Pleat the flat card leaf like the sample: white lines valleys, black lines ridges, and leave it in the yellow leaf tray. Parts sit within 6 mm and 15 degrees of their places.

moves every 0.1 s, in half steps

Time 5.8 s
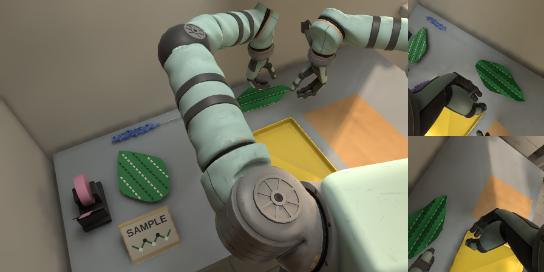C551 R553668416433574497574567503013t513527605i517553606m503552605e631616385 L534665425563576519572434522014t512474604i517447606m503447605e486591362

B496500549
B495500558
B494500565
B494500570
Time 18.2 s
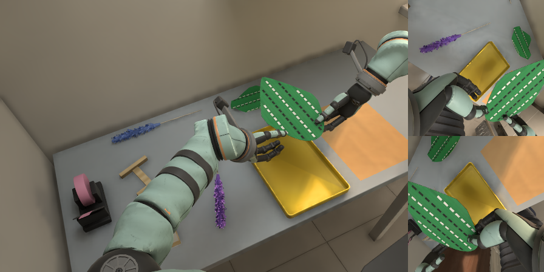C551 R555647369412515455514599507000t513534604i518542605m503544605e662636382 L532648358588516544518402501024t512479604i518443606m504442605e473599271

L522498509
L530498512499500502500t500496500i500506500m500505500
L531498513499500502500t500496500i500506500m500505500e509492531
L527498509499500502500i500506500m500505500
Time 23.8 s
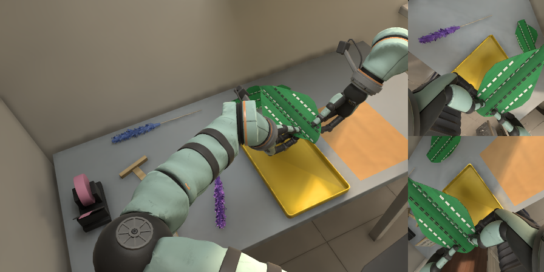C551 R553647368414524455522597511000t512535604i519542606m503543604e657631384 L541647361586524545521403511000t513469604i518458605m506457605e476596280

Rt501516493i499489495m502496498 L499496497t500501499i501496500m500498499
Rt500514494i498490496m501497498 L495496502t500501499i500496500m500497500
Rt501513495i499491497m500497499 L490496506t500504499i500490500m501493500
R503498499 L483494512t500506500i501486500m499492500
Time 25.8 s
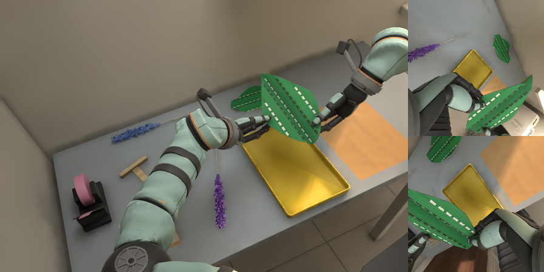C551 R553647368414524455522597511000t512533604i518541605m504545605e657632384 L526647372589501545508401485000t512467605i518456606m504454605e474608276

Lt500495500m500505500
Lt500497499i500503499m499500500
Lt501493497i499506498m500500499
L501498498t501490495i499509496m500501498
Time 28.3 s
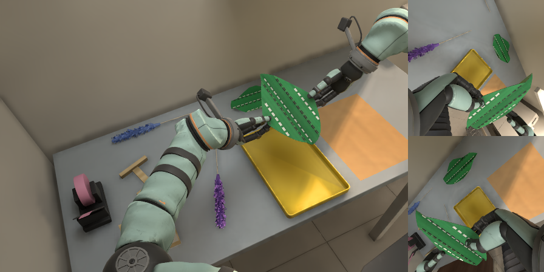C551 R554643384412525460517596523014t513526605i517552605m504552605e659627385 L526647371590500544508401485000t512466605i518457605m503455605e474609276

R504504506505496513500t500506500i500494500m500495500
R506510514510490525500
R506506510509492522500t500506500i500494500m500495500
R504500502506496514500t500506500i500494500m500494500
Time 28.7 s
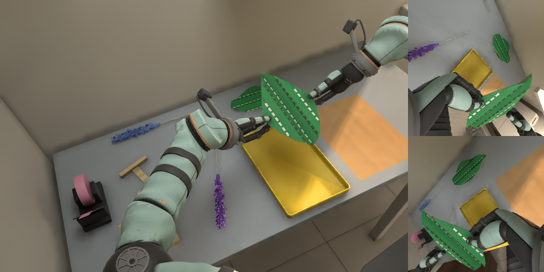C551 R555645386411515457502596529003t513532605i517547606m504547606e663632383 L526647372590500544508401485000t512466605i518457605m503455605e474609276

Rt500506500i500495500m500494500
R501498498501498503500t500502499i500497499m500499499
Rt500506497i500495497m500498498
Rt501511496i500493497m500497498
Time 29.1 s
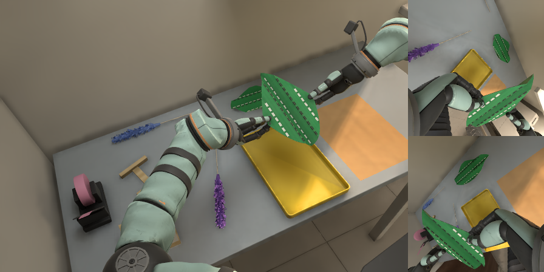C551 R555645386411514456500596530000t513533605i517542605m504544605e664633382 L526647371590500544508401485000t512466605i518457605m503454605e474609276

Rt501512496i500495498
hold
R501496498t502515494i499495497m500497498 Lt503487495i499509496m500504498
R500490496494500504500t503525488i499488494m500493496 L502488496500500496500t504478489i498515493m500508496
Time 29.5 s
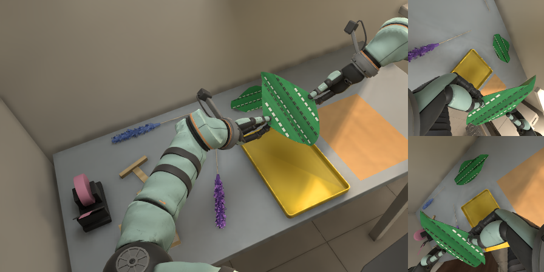C551 R555645386411513456500596529000t513534605i517541605m504544605e664633382 L526647371590500544507401485000t512465604i518458605m503454605e474609276

R501482494485500508500t505532482i498482490m500490495 L504478496501500489500t505470483i498521489m501511495
R502474492478498514500t505532482 L506470492499500484500t505470483
R503468490471496517500t506532482i500481490 L507462490499500479500m501510495
R503466490469496518500 L507458490499500475500i497522488
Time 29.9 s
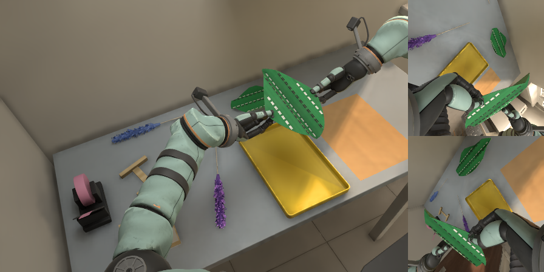C551 R555639385412495454489599511000t512535604i518542605m501543605e664637381 L527640370589488545494401486000t512464604i518458606m504456605e474610274

R501466489469498518500m503490494 L509458491499500475500
R499466488471498519500 L509460491501502476500
R499464488472498522500 L511458492503502475500
R496464489474498525500 L511458496507500472500
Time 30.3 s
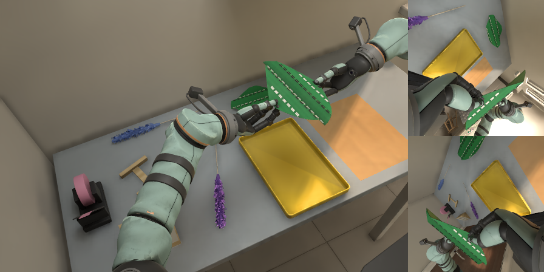C551 R554631383415472456474596488000t512535604i518542605m502543604e663643378 L529630369585471544475404485000t512464604i518458606m503456605e473613272

R493462492479498530500 L513460500512500470500
R490460493482500531500 L512460504516500468500
R488462492482500531500e468546471 L513462504517500466500
R487464489481500533500 L515466505519500467500
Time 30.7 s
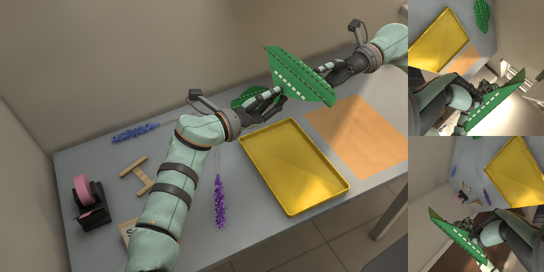C551 R552622382425447461453585475000t512535604i518542605m502543604e658652373 L531622370575446539452416475000t512464604i518457606m503456605e475622272

R486470488483500534500 L517470506518500469500
R485478490485502531500 L519478507515500469500
R485486490487500527500 L519486507513500473500
R487494491489500522500 L517494506512500479500
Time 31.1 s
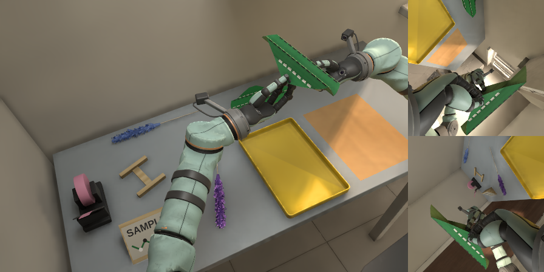C551 R549618380439427468436569466000t513535604i518542605m502543604e650661366 L534617371561428532436431467000t512464604i518458606m503456605e479634275

R487498489491500513500 L515498505510498485500
R489496490498500504500 L513498504503498495500
R493496492504500493500 L511498501496500507500e494480508
R498500495509500482500 L507500499490500520500
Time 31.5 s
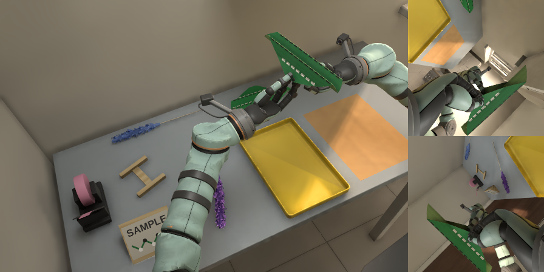C551 R547618379439427468436569466000t513535604i518542606m502543604e648663364 L536617372561427532436431466000t512464604i518458606m503456605e481637277

R504504497516500472500t504531483i498479489m503489494 L503504499484500528500
R504510500518500469500 L499510497482500531500
R506516501517500466500 L497516496483500534500
R508518502518500464500 L497520496482500536500
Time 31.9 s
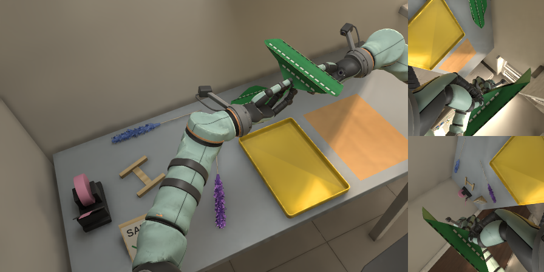C551 R548622379424448461454586476000t512536604i517543606m501543605e654654372 L536622372575448539454415476000t512464604i518457606m503456605e476624276

R509518500519500467500 L497520496482500536500
R506518501519500467500t504530483m503488492 L497520496483500534500
R504518500517500466500 L497518496483500534500
R504518500517500466500 L497518496482500536500
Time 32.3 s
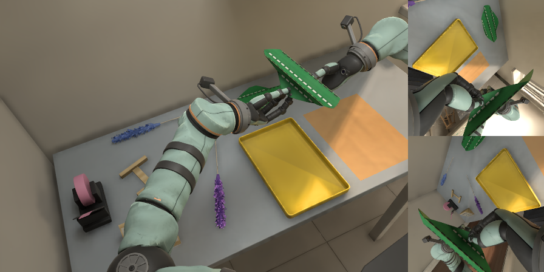C551 R548628380414474456477597488000t512536604i517543606m504544605e658643379 L535627372585473545477404487000t512464604i518457606m503456605e474611276

R504516500517500466500m501489494 L497520496482500536500
R504516500517500466500 L499518497481500533500t506472484i497523487
R504518497519500467500 L501518498481500533500
R504518497518500469500m503487492 L502520496483500534500
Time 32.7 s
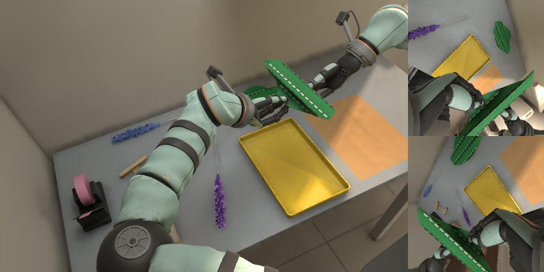C551 R549633380411499454499600500000t512536604i517543606m501544605e657631384 L535633372589498546498400499000t513464604i518457606m503456605e475600280

R503518499516500468500 L502520496483500534500
R501520498517500466500 L503520499483500534500
R499520497519500467500m500488493e465460512 L504520500483500534500e524452537
R497520496519500467500m499489494 L504522500483500534500
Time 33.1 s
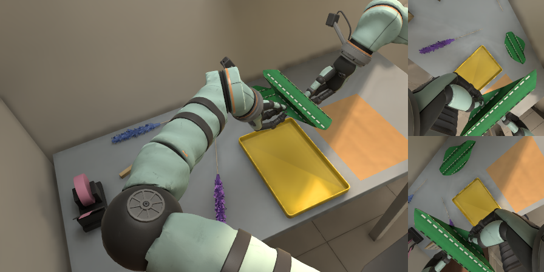C551 R549639380415530456526595514000t512536604i517543606m506544605e653622387 L534639371585529544526404513000t513464604i518457606m503456605e479590285

R498522495517500466500 L505522498483500534500
R498522495516500468500 L507522499481500533500
R496520496518500469500m497490495 L507522499481500533500
R494520495519500467500 L508524502483500534500
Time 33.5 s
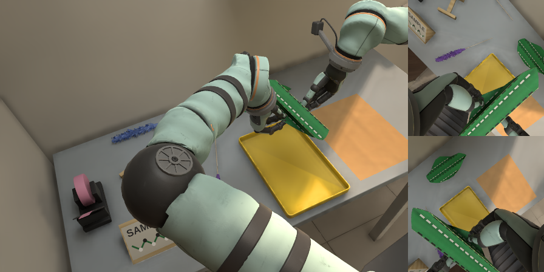C551 R549646380426555462549583525000t513536604i517543606m507544605e644612389 L535646372574555539549416525000t513464604i518457606m503456605e486582293

R495522493517500466500 L508524502483500534500
R493520492516500468500 L511520501483500534500
R493516492518500469500 L513518502483500534500
R503514486515502474500t505530483m497489493 L520516496484504528500
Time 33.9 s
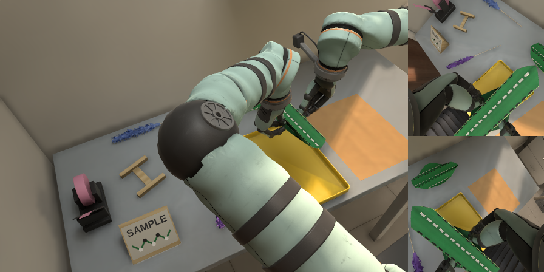C551 R549651379442576471568565535000t513536604i517543606m507544605e632604387 L536652372558576530568435534000t513464604i518457606m503456605e496576303

R513514478511506478500 L528514489489508522500
R520512472506510487500 L532514485494512513500
R522510473502510496500t505529484m501487492 L530510484498512504500t504473485
R514506480 L521506488
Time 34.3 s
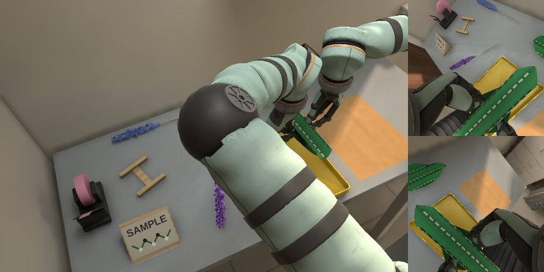C551 R553654375446581478575558532000t512537604i517543606m503544605e631602387 L540655369553581524575442532000t513463604i518457606m503455605e501575307

hold
hold
hold
R498500495 L505500498
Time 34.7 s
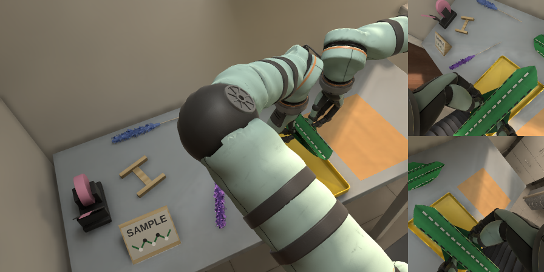C551 R553654375446581478575558532000t512537604i517543606m504545605e631603387 L540655369554581523575442532000t513463604i518457606m503455605e501575307

R498502495 L506502496
R498506495 L508506497
R498510495 L507510499
R498512495 L505512498
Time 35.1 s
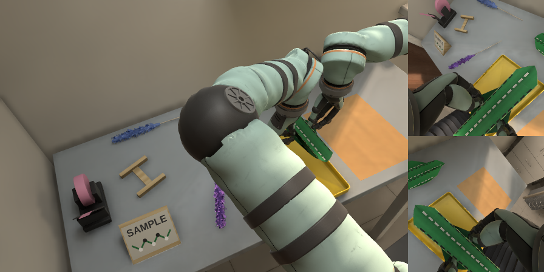C551 R554656375446581478575558532000t512537604i517543606m505545605e631604387 L541657369554581523575442532000t513463604i518457606m503455605e501576308

R498512495 L505512498
R498512495499500502500 L505512498
R498512495 L506512496
R498512495 L506512496
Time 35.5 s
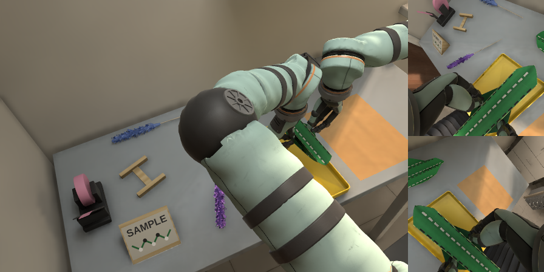C551 R554659375446581478575558532000t512537604i517543606m505545605e631605387 L541660368554581523575442531000t513463604i518457606m503455605e501577308

R498512495 L505512498500502500500t504474486i497525486m501510494
R498512495 L505512498
R499512493t506528484m500486492 L506512496
R499514493 L506512496
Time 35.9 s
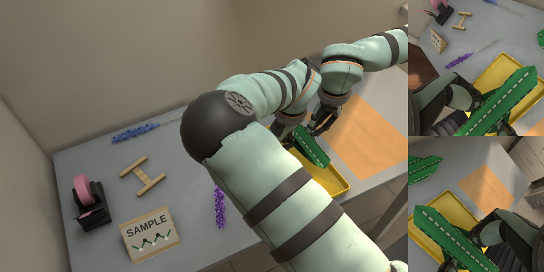C551 R554662375446581478575558532000t512537604i517543606m504544605e631607387 L541663368553581523575442531000t513463604i518457606m504456605e501579309

R498514495 L505514498
R498512495 L505514498
R498512495 L506512496
R498512495 L508512497
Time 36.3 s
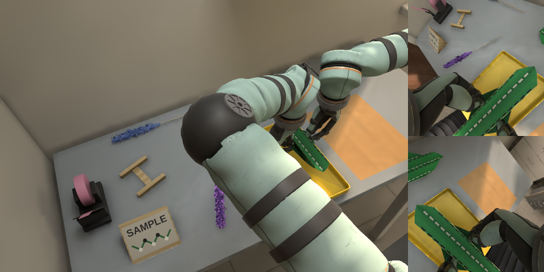C551 R554666375446581478575558532000t512537604i517543606m503544605e631609387 L541666368553581523575442531000t513464604i518457606m504456605e501581310

R498512495 L508512497
R498512495 L505512498
R496512494499502502500e495520497 L505512498
R496512494e495520497 L506512496
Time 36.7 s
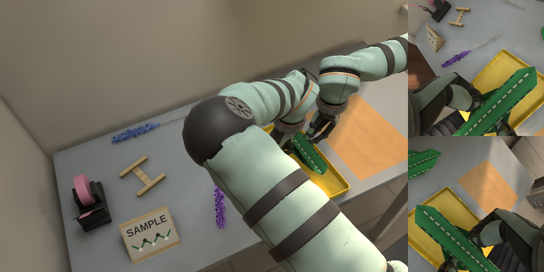C551 R554669374446581479575558531000t513537604i517543606m503544605e631612387 L541669368553581523575442531000t513464604i518457606m504456605e501583311

R498512495e496516498 L506512496
R498512495 L508512497499502497500
R498512495 L508514497
R498512495 L505512498
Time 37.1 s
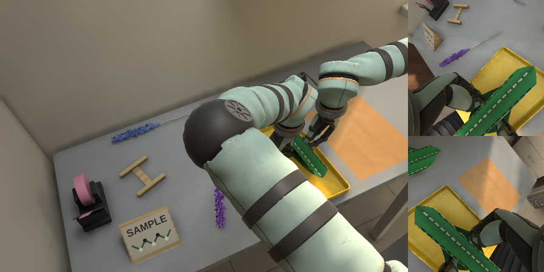C551 R554672374446581479575558531000t512537604i517543606m503544605e631614387 L541672368554581522575442531000t513464604i518457606m504456604e501585312

R498512495 L505512498
R498512495 L506514496
R498512495 L506514496
R496512494 L506512496
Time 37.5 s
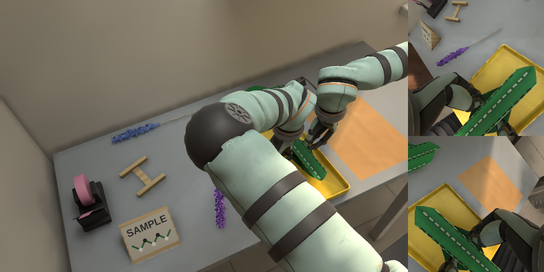C551 R554675374446581479575558531000t512536604i517543606m503544605e631616387 L541675368554581522575442531000t513464604i518457606m504456604e501587312

R498512495 L505512498
R501514494498500499500 L504514497500502500500
R503516495 L502516496e507510508
R505520498499500497500 L498520495499502502500
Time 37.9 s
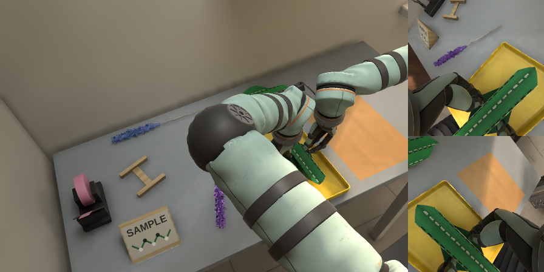C551 R555679374447582478576558531000t513536604i517543606m503544605e631618386 L541679368554581522576442531000t513464604i518457606m504456604e502588313

R511522501500500496500 L493522492498502504500
R514524503500502496500m501486491 L488526492496500504500
R516524503501502494500 L487526494496500504500
R513524504501500494500 L488524492497502505500
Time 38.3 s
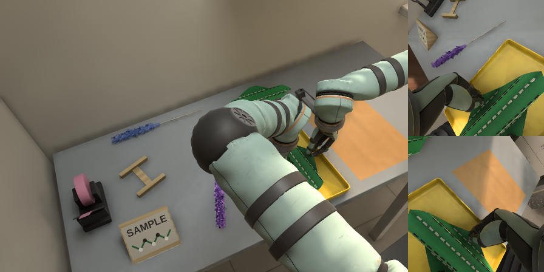C551 R558685375450584479579554530000t513536604i517543606m504544605e632620386 L538685366551584519578446532000t513464604i518457606m504456604e503592315

R510522503500500496500 L490522493
R507518499 L496518496499500502500
R504514497 L497514496
R501510498 L499510497
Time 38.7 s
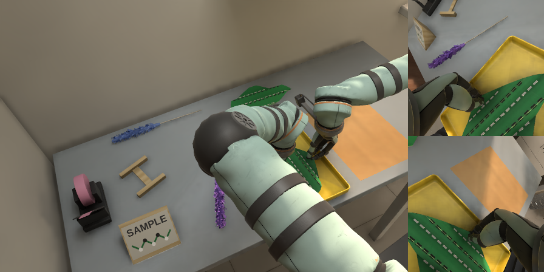C551 R559689375451585479579553530000t513536604i517543606m505544605e632622385 L537690366550585518578447532000t513464604i518457606m504456604e503594315

R501506498 L501506498
hold
hold
hold
R495496502t502515494i499488495m500493496 L497496501t501486494i498513494m500504498
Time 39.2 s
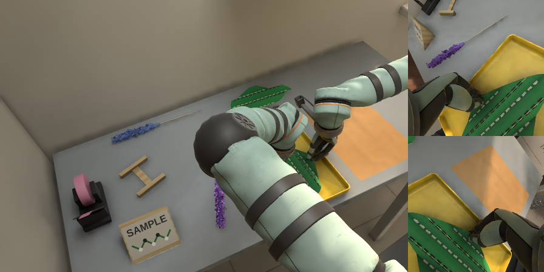C551 R559690375451585479579553530000t513536604i517543606m505544605e632623385 L537691366550585518578447532000t513464604i518457606m504456604e503595315

R489494504t500499500i500499500m500499500 L494494504t500501500i500501500m500501500
R490490502i501501500m500501500 L496492503i499499500m500499500
R495490497t501499500i502502500m500502500 L502490501t499501500i497498500m500498500
R497492496t501499500i500502500m500503500 L503492499t499501500i499498500m500497500
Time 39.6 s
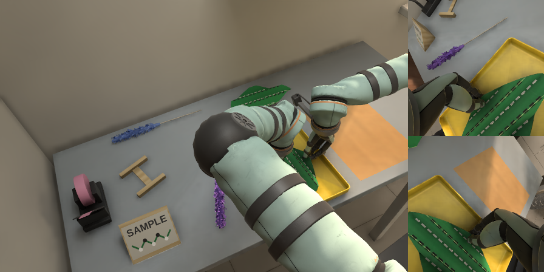C551 R557689376451585479579553530000t513533605i517545606m505545605e630622385 L536690367550585518578447532000t513467604i519455606m504455605e503595315

Rt500498500i500503500m500503500 Lt500502500i500497500m500497500
R503496499t500493500i500510500m500508500 L499496497t500507500i499489500m500493500
R506496501i501507500m499506500 L496494496i499492499
R508494502m499504500 L494492495i499495499m500496500
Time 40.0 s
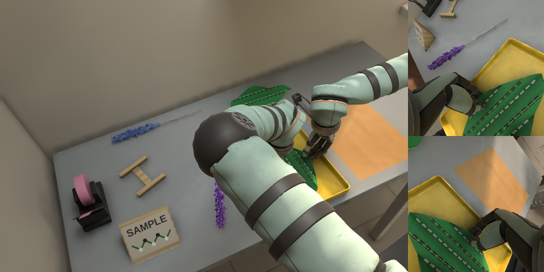C551 R557689376451585479579553530011t513529605i517552606m505552605e630622385 L536689367550585518578447532011t513472604i518448606m504449605e503594315

R511488501 L490488493
R514474503i500500499 L488476492
R515458505 L487460491
R517438506e518468509 L484436492
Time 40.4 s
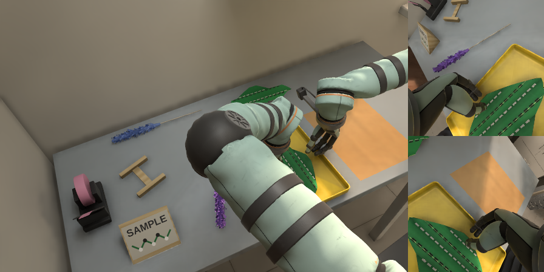C551 R560684377451585479579553530014t513526605i518553605m504553605e633618387 L533684365550585518579447532014t513474604i518447605m504448605e501591313

R518420504e520458510 L484418492
R518412504e518450509 L485414490
R518416504e515450505 L485418490
R512436504e510462503 L488436492
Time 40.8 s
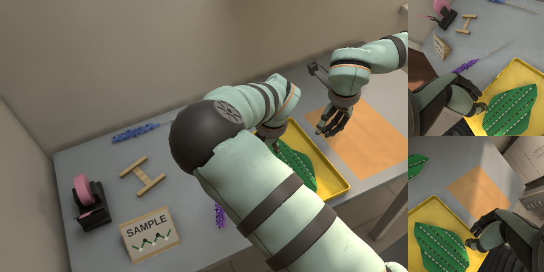C551 R564666379451585479579553530014t513526605i518553605m504553605e638608388 L529666364550585519579447532014t513474604i518447605m504448605e498579306

R508458502e502476501 L494458495
R504480502e500490500 L496478498
Re498498499
R501496498
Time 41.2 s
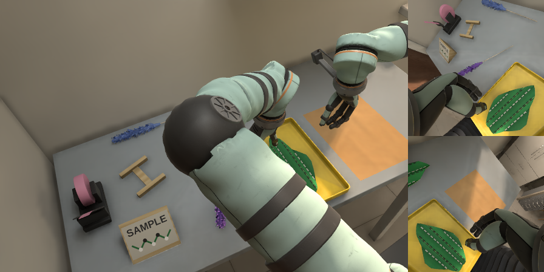C551 R565661380451585479579553530014t513526605i518553605m504553605e639604389 L528661364550585518578447532014t513474604i518447605m504448605e497575304

hold
hold
R501498498
hold
